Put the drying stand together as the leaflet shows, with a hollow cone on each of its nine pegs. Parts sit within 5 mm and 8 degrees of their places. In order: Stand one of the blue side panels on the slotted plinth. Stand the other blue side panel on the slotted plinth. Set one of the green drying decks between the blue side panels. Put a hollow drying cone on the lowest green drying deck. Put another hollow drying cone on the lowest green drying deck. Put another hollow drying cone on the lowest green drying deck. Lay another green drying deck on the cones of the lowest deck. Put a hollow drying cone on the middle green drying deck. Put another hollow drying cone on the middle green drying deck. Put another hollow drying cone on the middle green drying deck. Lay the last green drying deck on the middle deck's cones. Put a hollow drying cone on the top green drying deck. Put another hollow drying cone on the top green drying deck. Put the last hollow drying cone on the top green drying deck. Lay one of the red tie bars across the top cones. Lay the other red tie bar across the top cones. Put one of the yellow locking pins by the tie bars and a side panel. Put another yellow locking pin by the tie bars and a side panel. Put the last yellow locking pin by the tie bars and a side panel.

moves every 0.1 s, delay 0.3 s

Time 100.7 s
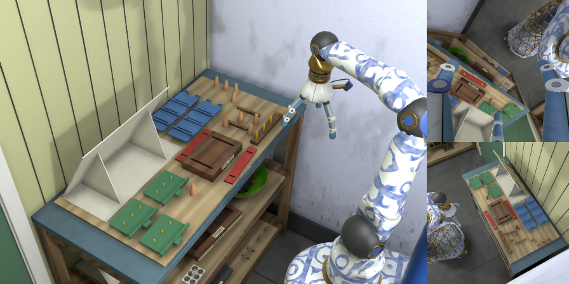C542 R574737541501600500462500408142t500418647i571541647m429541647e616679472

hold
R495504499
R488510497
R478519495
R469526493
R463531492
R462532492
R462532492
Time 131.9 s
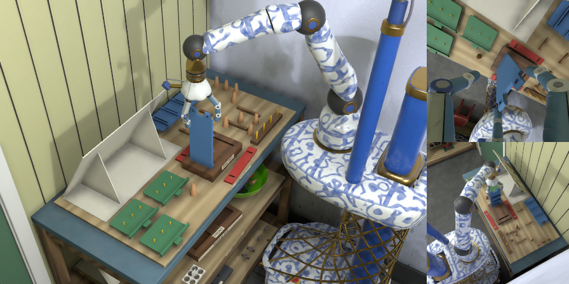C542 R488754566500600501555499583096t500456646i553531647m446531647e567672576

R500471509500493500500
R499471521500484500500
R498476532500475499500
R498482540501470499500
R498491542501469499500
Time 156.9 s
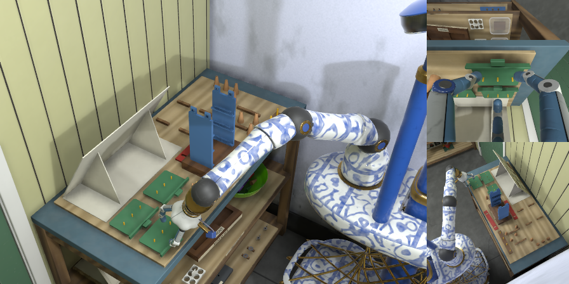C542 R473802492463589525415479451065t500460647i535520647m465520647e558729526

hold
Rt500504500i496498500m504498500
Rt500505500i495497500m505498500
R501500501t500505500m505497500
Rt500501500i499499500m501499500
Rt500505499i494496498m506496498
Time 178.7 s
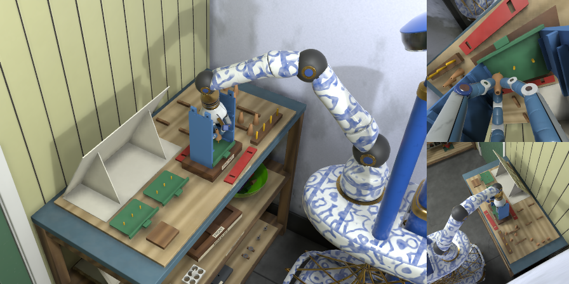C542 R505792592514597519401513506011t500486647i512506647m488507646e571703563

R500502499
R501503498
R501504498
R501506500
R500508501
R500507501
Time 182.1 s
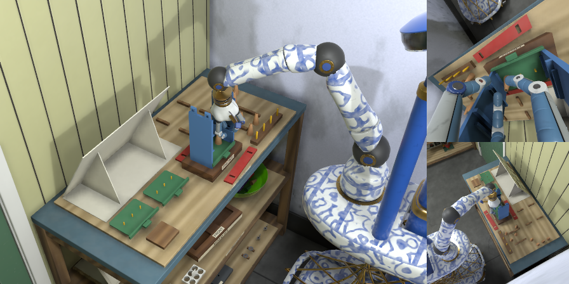C542 R517783584513597520401512506030t500477647i520512647m480512647e581695558

R534515525493487501500
R527518540492484502500
R520519545492483502500
R513519549493483502500
R505518550493484502500
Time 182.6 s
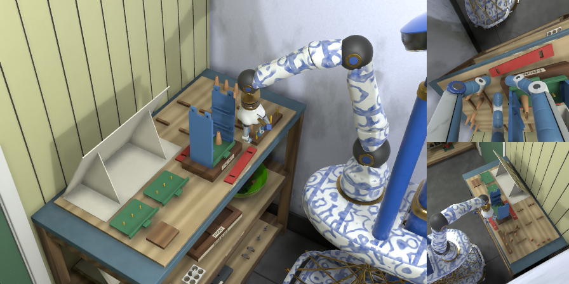C542 R537788585510598515401511491030t500477647i520512647m480512647e598687554

R497516551494486502500e489515538
R492515550495487502500
R491512541496490502500
R492508529497493502500
R495504515
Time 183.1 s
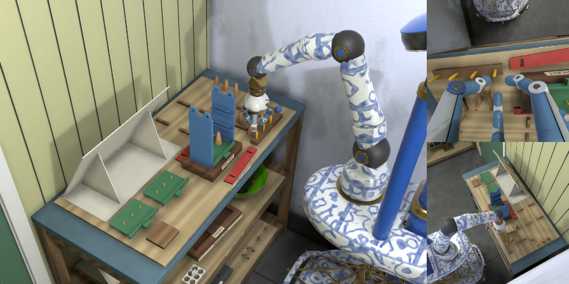C542 R540797610503600503407504463030t500477647i520512647m480512647e596691568

hold
R499500500
hold
hold
R500500500500499500500
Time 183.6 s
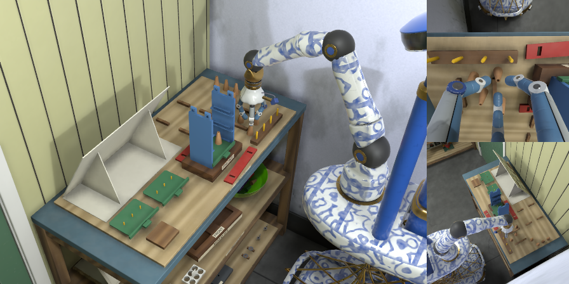C542 R537800620501600499411501455030t500477647i520512647m480512647e593697579

hold
hold
R500504500
R500509499
R501515499
R501518499
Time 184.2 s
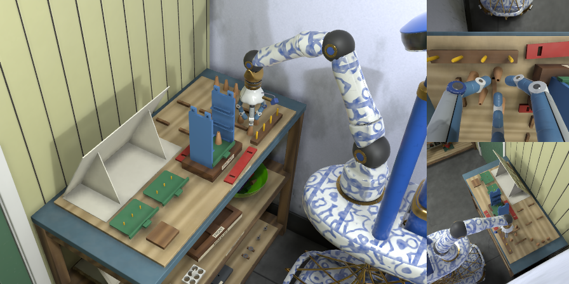C542 R537800620501600499411501454030t500477647i520512647m480512647e593697579

R500517500
R500513500
R500506500
hold
R500500500
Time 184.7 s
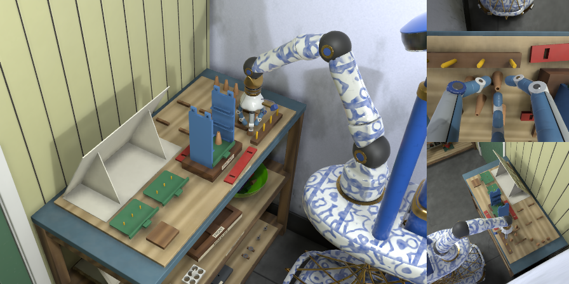C542 R537808620501600499411501454030t500477647i520512647m480512647e590699581

hold
Rt500503500i498499500m503498500
Rt500505500i496498500m505497500
Rt500505500
Rt500505500i496498500m505497500
Rt500505500i496498500m505497500
Rt500505500i496497500m505497500
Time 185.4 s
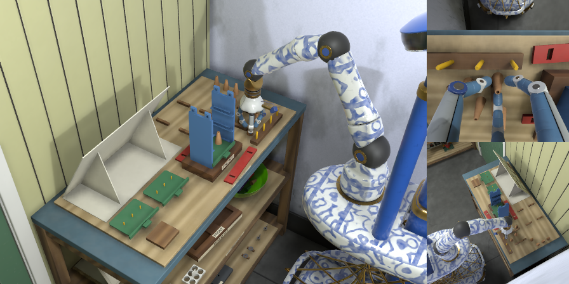C542 R537809620501600499411501454026t500480647i519511647m482510647e590699581

Rt500505500i496497500m505497500
Rt500501500i498499500m501499500
Rt500503498i495498498m505497497
Rt500506496i492496495m508495494
R500499500m508495495
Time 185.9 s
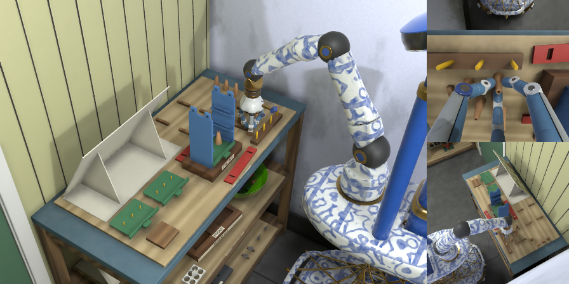C542 R537809620501600499411501454013t500487647i514508647m488507648e590699581

R500492500i493496496m507496496
R501483499t500505498i494496497
R505471496
R510461493
R515454489500499500500
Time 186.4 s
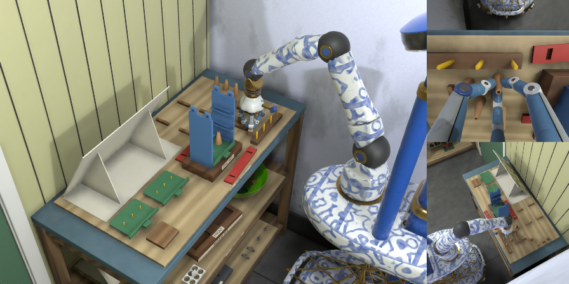C542 R537807620501600499411501454011t500487646i513508646m489506646e591698580

R519451486
R522450485
R522450484
R520452483
R516457482499498500500
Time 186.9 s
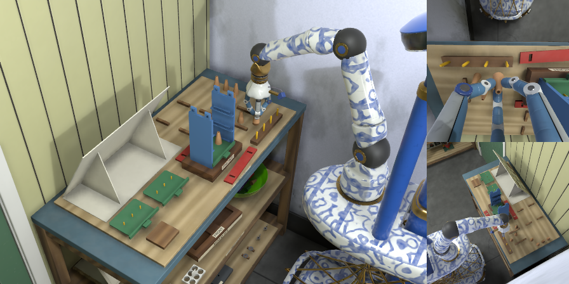C542 R544786615500600500411500454011t500487646i513507646m489506646e603688567

R503477476498494501500
R488499469496491502500
R476514463495488503500
R472521460495487504500
R471523460495487505500
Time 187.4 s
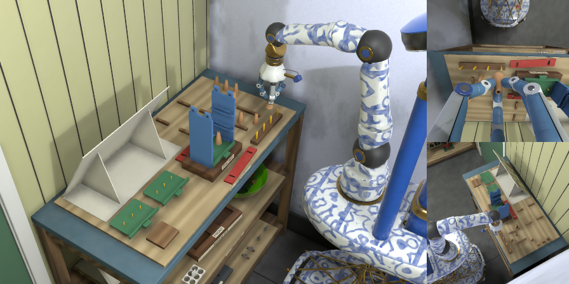C542 R551767606499600499413499451011t500487646i513507646m489506646e611684556

R470524459495486505500
R470524460495486505500
R470524460495487505500
R470524460495487506500
R469522462496487506500
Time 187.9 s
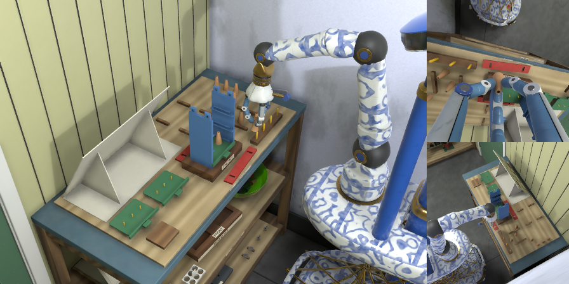C542 R535778584493599489429488431011t500487646i513507646m489506646e606685557

R468518476497490504500m507497497
R467513492497493503500
R465508509
R464504519
R464503523
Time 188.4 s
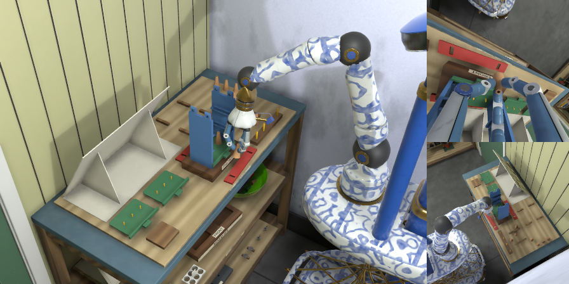C542 R521789567490598481445479420011t500487646i513507646m489506646e597689562

R466503523
R472502519
R480501514
R490500508
R496500503
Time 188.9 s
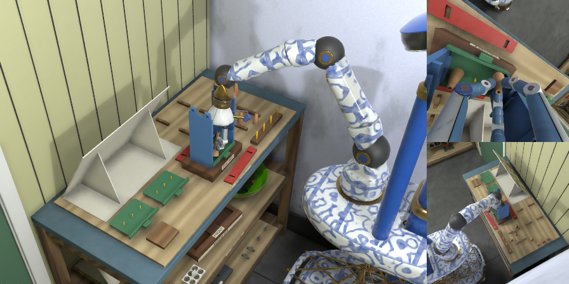C542 R501792576489597479447476418011t500487646i513508646m489506647e580700573

hold
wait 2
R501500500
R501502501
R500503501
R499505501
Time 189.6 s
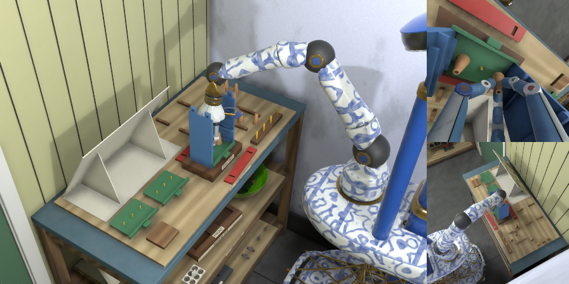C542 R497792579489597479447476418011t500487646i513508646m489506647e578702574

R498506500
R499507499
R500506499
R501505500
hold
